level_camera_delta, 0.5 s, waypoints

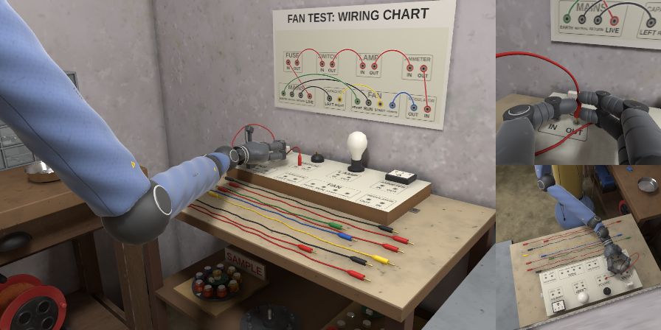R 74 410 1396, 59 12 80, 81 -3 -59, 1, tips 0 -14 159, 15 9 160, -15 12 161. Base. Camera 496, -1 32 95, 100 4 0

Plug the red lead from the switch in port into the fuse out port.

R503507504500500500499t500513492i500491495m500487494 B500500500
